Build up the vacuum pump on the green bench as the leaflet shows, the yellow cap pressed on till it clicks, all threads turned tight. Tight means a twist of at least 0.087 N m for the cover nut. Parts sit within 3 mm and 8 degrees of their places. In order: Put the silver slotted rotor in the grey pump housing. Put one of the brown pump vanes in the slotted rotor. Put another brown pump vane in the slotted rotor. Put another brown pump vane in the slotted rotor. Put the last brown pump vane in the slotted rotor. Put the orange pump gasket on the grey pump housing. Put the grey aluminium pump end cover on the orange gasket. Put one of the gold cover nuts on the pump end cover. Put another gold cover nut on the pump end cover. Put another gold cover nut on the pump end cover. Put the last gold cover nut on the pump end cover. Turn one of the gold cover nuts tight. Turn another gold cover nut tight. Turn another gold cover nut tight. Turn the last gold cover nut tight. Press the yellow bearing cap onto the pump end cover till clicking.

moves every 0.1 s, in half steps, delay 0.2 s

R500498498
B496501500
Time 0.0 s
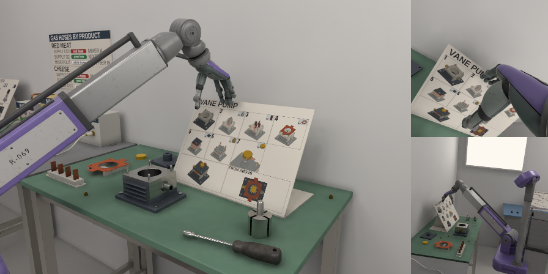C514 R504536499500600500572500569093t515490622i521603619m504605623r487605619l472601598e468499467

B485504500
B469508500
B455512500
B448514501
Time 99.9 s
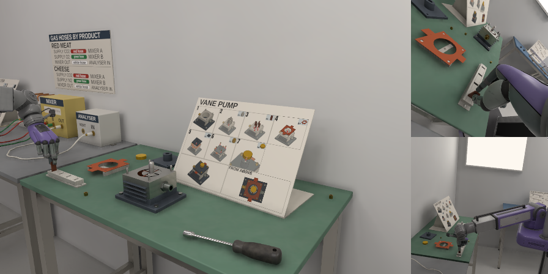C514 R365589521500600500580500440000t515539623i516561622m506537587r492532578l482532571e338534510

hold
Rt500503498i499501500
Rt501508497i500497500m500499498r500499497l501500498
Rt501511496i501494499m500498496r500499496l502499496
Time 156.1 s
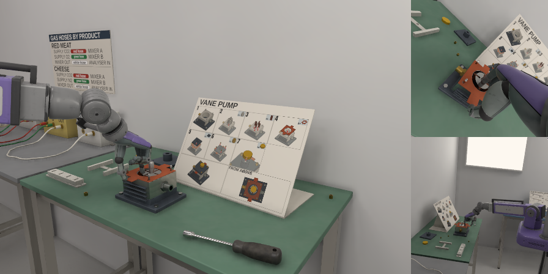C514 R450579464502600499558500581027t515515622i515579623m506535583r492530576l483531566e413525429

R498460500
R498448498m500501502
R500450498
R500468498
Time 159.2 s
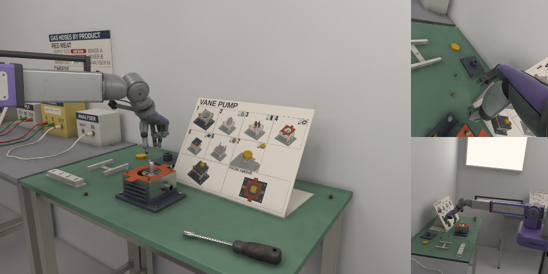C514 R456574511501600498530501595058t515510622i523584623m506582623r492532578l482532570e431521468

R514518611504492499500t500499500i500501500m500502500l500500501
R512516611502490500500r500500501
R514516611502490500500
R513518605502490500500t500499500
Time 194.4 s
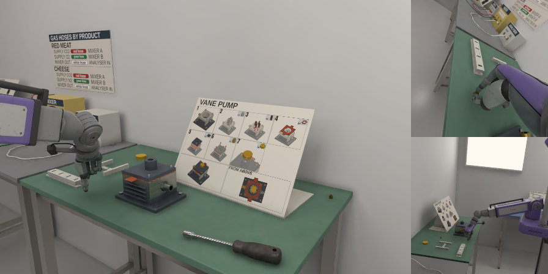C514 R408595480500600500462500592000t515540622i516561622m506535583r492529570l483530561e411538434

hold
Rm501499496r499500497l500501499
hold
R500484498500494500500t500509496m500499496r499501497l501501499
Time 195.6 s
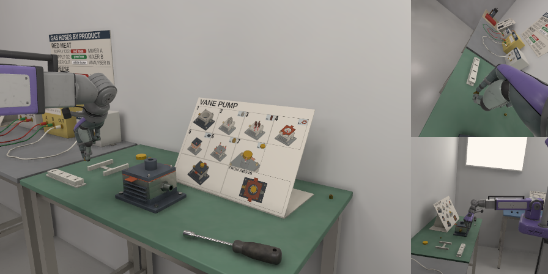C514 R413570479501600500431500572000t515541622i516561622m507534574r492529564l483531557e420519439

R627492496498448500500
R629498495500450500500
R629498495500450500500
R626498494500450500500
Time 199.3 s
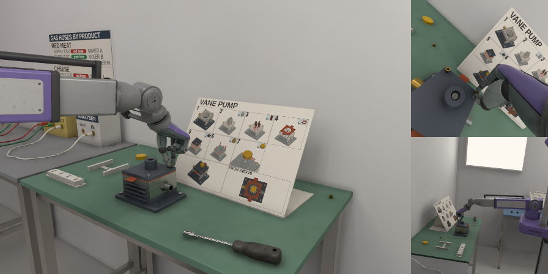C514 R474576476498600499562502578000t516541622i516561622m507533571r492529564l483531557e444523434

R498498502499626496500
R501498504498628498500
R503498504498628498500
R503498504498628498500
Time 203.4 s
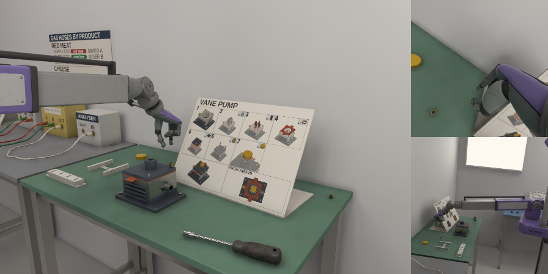C514 R464580535500600498567501574005t515531622i515565623m506536587r491531578l482533570e437526490

R500516498
hold
hold
hold
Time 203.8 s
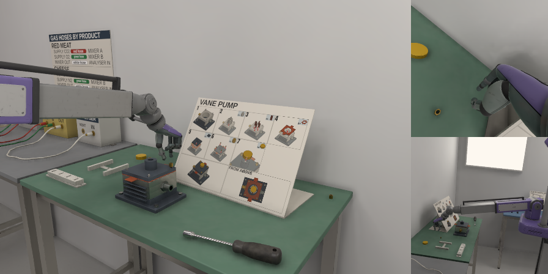C514 R464590536500600499563501578005t515531622i515565623m506536587r491531578l482533570e438535490

R497488496500518500500
R489482495500532500500
R458482488502528500500
R427492482500510500500
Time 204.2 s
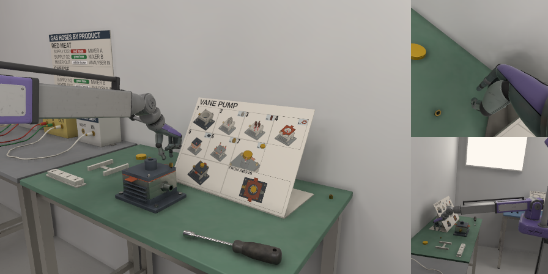C514 R464589536499600499568501573005t515531622i515565623m506536587r491531578l482533570e438535490

R416506478500498500500
R422522481500494500500
R447538485
R468546490500496500500
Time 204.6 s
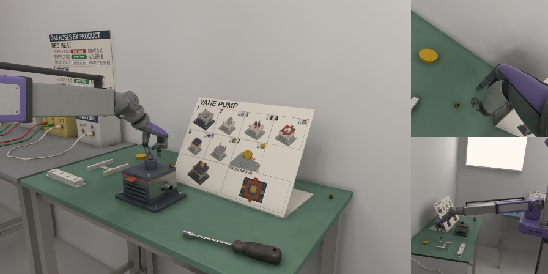C514 R451589533500600500573500568005t515531622i515565623m506536587r491531578l482533570e426534489

R487546496
R495542497
R500524498
hold
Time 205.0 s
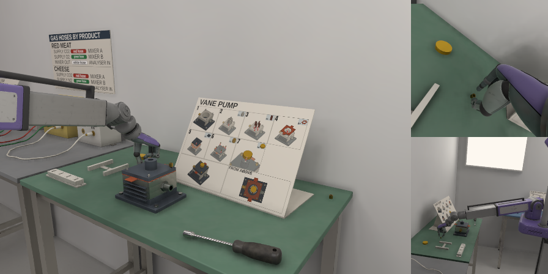C514 R445598532500600500572500570005t515531622i515565623m506536587r491531578l482533570e419541487

hold
Ri500498500
Rt500503500i501495499
hold
Rt500504500
Rt500504500i500503500
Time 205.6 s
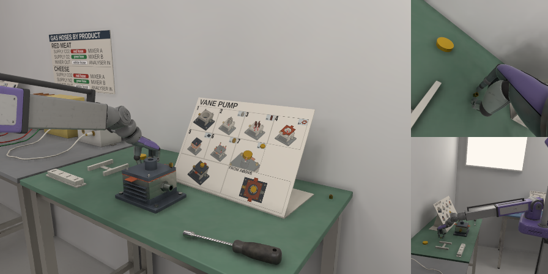C514 R445600532500600500572500570004t515531621i516563622m506536587r491531578l482533570e420544487

Ri499504501
Rt499503500i499504501
Rt499504501i499503501
Ri500499500
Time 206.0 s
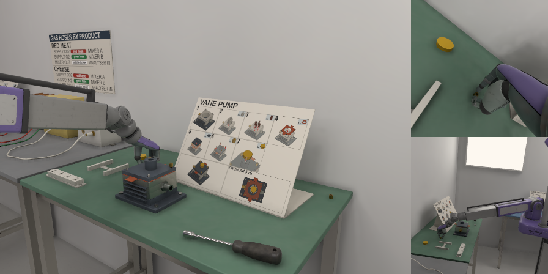C514 R445600532500600500572500570000t516535622i516563622m506536587r491531578l482533570e420544487

Rt500504500i501496499
Rt500506499i501495499
Rt500506499i500498499
Rt500501499i499506501
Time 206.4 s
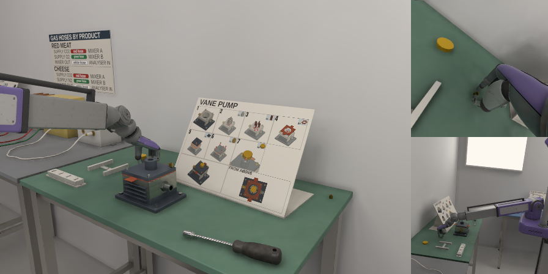C514 R445600532500600500572500570000t515537623i516563622m506536587r491531578l482533570e420544487

Rt501505497i500501500m500499498r500500498l501500499
Rt501509496i501496500m500498496r500499496l501499496
Rm500498496l502499496
Rm500498496r500499496l502499496
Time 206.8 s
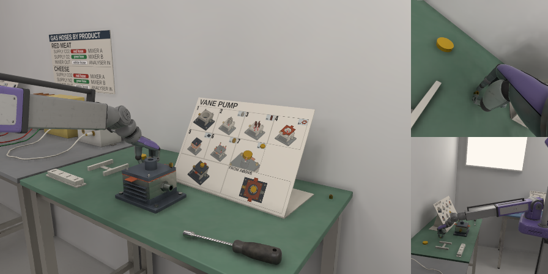C514 R445600532500600500572500570000t515539622i515565623m506537587r491531578l482533570e420544487

Rt500508498i500494499m501498496r500499496l502500496
R500496498t500509498i500493499m501498496r500499496l501499496
R500490498m500498496r500499496l501499496
R500482498t500510497i501493499m500498496r500499496l500499496
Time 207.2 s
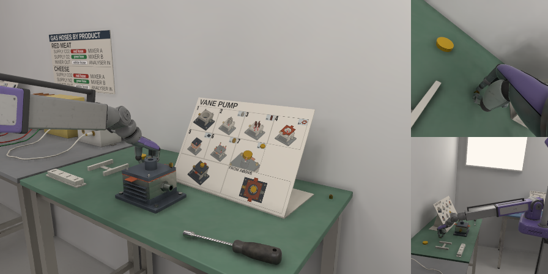C514 R445600532500600500572500570000t516542621i516563622m506536584r492530574l483531565e420544487

R500472498t500512496r500499496
R500466498m500498496r500499496l500500497
R500474498i501493499r500499496
hold
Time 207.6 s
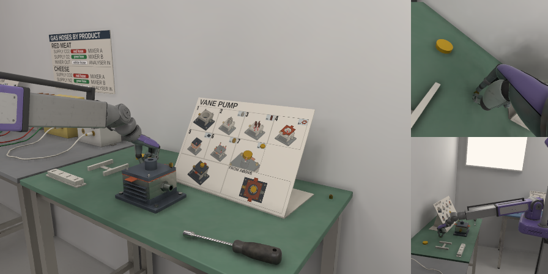C514 R445598532500600500572500570000t516541622i516562622m506535583r492529569l483530560e419542487

Rm501499496r500500497l500501499
hold
hold
R501470496500490500500m500499496r500501497
R501440496500478500500
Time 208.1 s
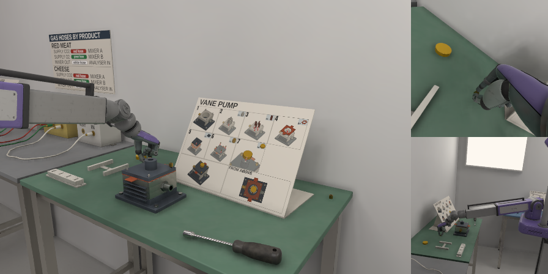C514 R445595532500600500572500570000t516542622i516562622m507535581r492528565l483531557e419539487

R501406494500464500500
R501392490500452500500m500499496
R500396472500434500500
R499412452500418502500m501499496
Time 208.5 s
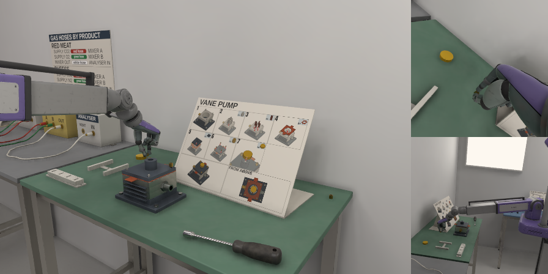C514 R445583532500600499559501580000t516542622i516562622m506535579r492529564l483531556e422531485

R500442429500408502500m501499496
R500466419500402502500
R499488411500400502500m500499496
R501494409500402502500
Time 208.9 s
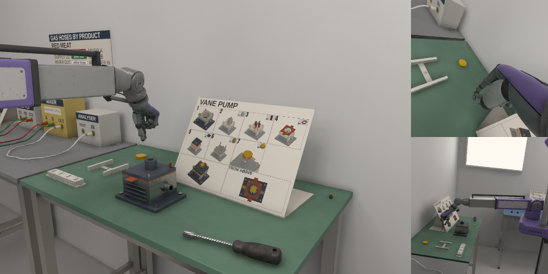C514 R445569522501600499510501599000t515542622i516562622m507535576r492529564l483531556e432517474

R500498405500400502500
R501498407498400502500t501512495m500499497
R501500407498400502500
R501500407498402502500
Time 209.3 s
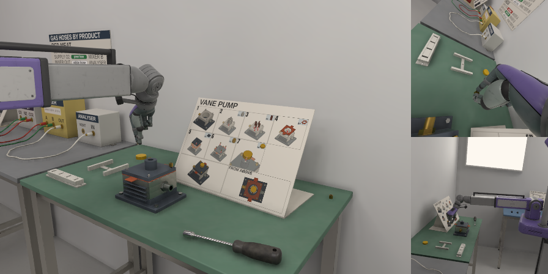C514 R445568505502600500448501585000t515542622i516562622m507534573r492529564l483531556e446516464

R500500405496402503500
R498498405496400503500
R499500407496400503500
R500504413496408501500
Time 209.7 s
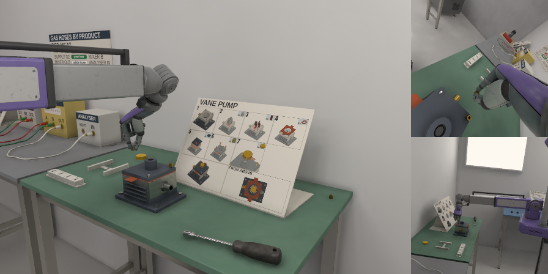C514 R444568488501600501407501537000t515543622i516563622m507534571r492529564l483531556e455516461

R500524433496430501500
R500538458496456501500
R501534480496478501500
R501516490
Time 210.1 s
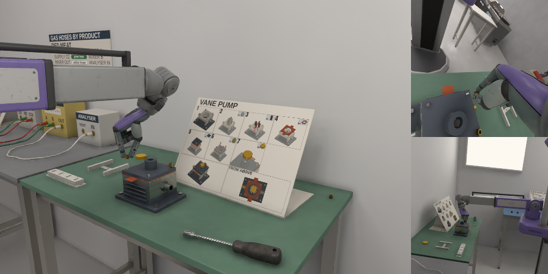C514 R444570474500600502401501484000t515543622i516563622m507534571r492529564l483531556e456517462

hold
Rt503512495m500499498
hold
R500502498
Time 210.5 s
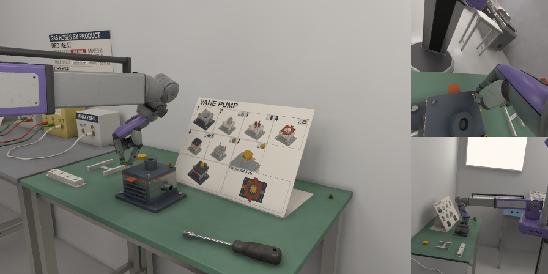C514 R444574473500600500403500478000t515543622i516563622m507534571r492529564l483531556e455521462

R498508498500502500500
R496512499
R497512496
R497508496
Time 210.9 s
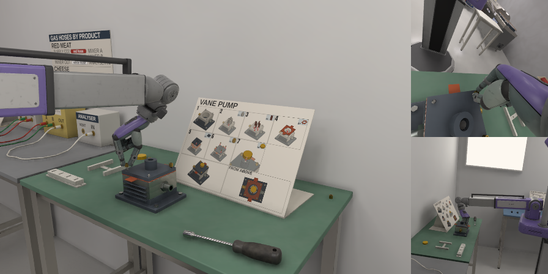C514 R444575473500600500402500478000t516543622i516563622m507533571r492529564l483531556e455522463

hold
hold
hold
R499500494500546500500
R499500494500592500500
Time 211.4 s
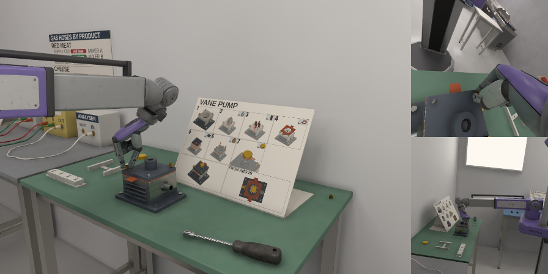C514 R444576473500600500402500479000t516542622i516562622m507533571r492529564l483531556e455523462

R499500490502622500500
R497500492502626500500
R495500493502628502500
R495500493502626502500
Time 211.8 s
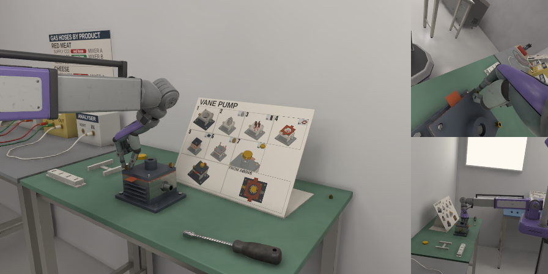C514 R444576472501600499406501535000t516542622i516562622m507533571r492529564l483531556e455523450

R493500493502628500500
R493500495502626498500
R493500495502626498500
R492500497502628498500
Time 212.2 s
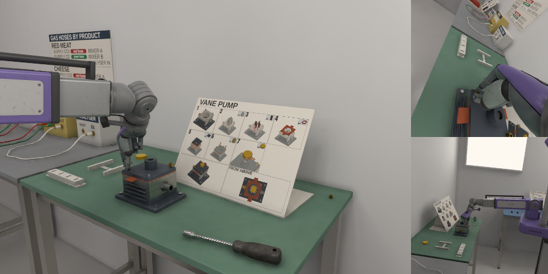C514 R443576471500600499462501593000t515542622i516562622m507533571r492529564l483531556e443523431

R492500499502622498500
R492500501502614498500
R494500501502610498500
R494500501501612496500
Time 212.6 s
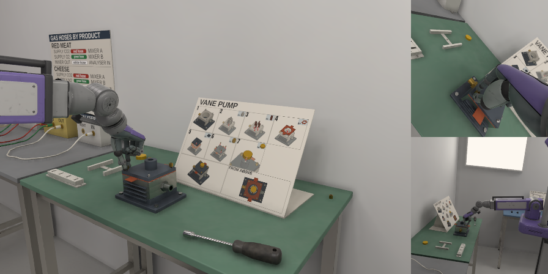C514 R442576471499600499541501591000t515543622i516563622m507533570r492529564l483531556e423522424

R496500503499618496500
R497500505499622496500
R499500504500628498500
R499500504500628498500
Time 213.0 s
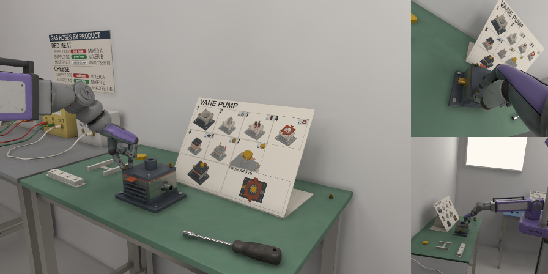C514 R442576471499600500592501539000t516544621i516564622m507533570r492529564l483531556e408523432

R501500506498628498500
R503500504498628500500
R503500504498628500500
R504500501498628500500
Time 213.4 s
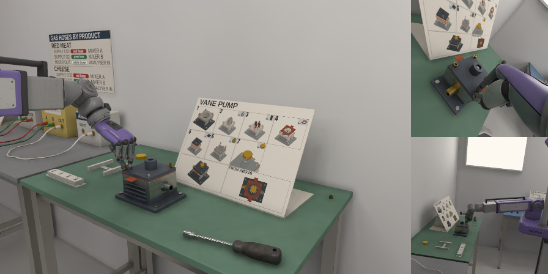C514 R441576473500600501591500459000t516544621i516564622m507533570r492529564l483531556e405523454

R504500501502626502500
R504500497514628500500
R503498495516604498500t500511496
R501498494510560499500
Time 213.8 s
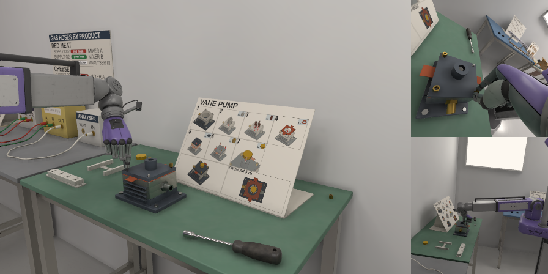C514 R442577473501600502532502405000t517543622i516563622m507533570r492529564l483531556e417523473

hold
hold
R500500498
Rt500510496i500495499r500500499
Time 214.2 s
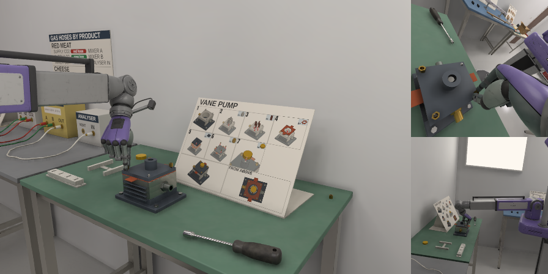C514 R442576473505600508495508400000t516542622i516562622m507533570r492529564l483531556e427522475

R500500498500498502500t500503499i500498500m500500499
Rt500499500i500501500m500499500r499500500
R500500498500498500500m500499500r499500500
R500500498502498500500t500499500i500501500m500500499r500500499
R500498498502496500500t500499500i500501500m500501500r500500499
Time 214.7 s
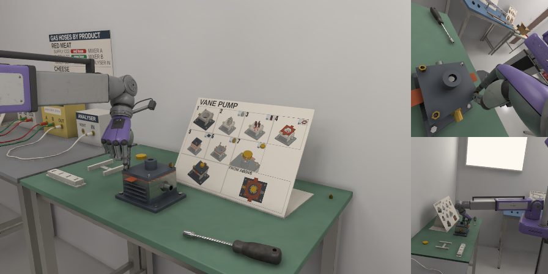C514 R442576473504600507496508400000t516541623i516563622m507533570r492529564l483531556e427522475

R499498496500494500500t500497500i500503500
R500494498494480501500t500492500i500506501m500500504r500500503l500500502
R500488498490460501500t499491499i499505500m500501506r500501506l500499506
R504476499488440502500i499502500m500502511l500500510
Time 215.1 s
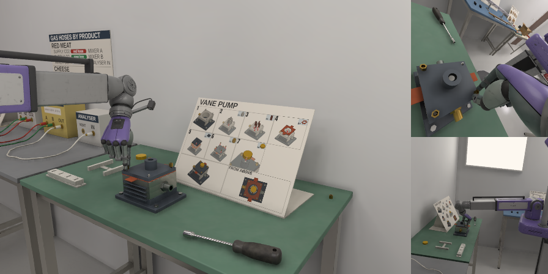C514 R442576473504600508499508400000t516539623i516565623m507533571r492529564l483531556e426522474

R512462502488430502500i499499500m500502507l500500505
R542448508492436501500i500497500m500502505r499500506l500501507
R573436514496446501500m500501503r499500505l500501506
R593432515500452500500i501497500r499500505
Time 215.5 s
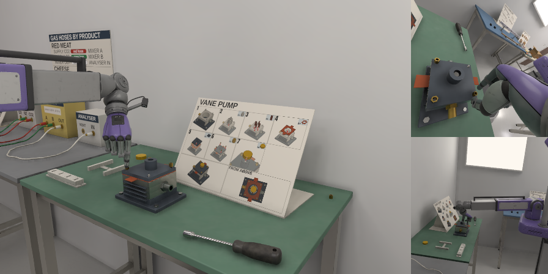C514 R443573474501600502531501405006t515531622i515569623m507535580r492530571l482531564e420520475

R599430516500454500500i500498500m499501505r500501503
R597430516500454498500l500501502
R598428518502454498500r500501501
R598428518502454498500m500500501
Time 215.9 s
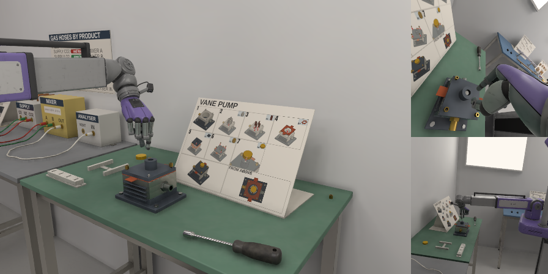C514 R458561476499600499562500421005t515531622i516565623m507536584r491530577l482531569e428510473

R600428518502454498500
R599430516502454498500
R599430516502454498500
R599428516502452498500
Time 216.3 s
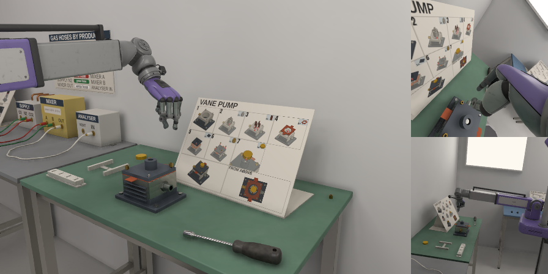C514 R477548480499600499583500443005t515531622i515565623m506536587r491531578l481532570e439499472

R597428516502454498500
R597428516504454499500
R595430516504456499500
R583440512504462499500
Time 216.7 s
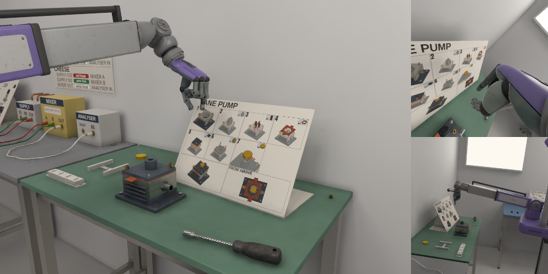C514 R495535484500600498596500471005t515531622i515565623m506536587r491531578l481532570e453488468

R564452509502470498500
R537470505502482498500
hold
hold
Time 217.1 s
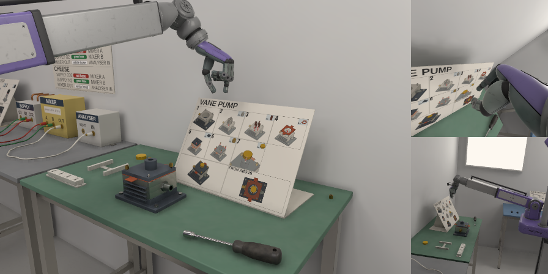C514 R511523487500600499600500497005t515531622i515565623m506536587r491531578l481532570e467478465

R499498496502500500500
hold
hold
B503498500
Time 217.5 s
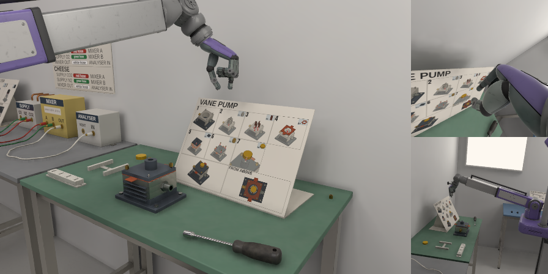C514 R513522487500600499600500500005t515531622i515565623m506536587r491531578l481532570e469477465

B511492500
B522485500
B534477500
B543471500
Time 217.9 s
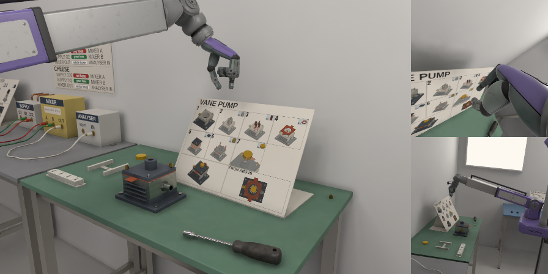C514 R514522487501600500600499500005t515531622i515565623m506536587r491531578l481532570e471477465

B549466500
R502500500 B552465500
B554464500
B550466500
